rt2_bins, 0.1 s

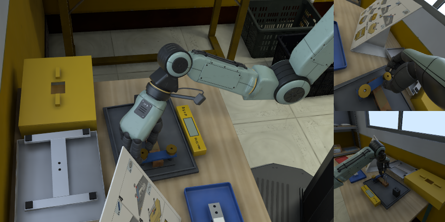R 569 292 78, -1 1 -100, 50 87 0, 29, tips 20 32 148, 32 81 150, 7 80 149, -13 50 71. Base. Camera 444 925 951, 8 -67 -74, -98 -20 8

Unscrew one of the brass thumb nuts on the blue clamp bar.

0 128 128 127 127 128 103 185 128 127 128 128 128 128 128 128 128 128 127 131 128 128 128
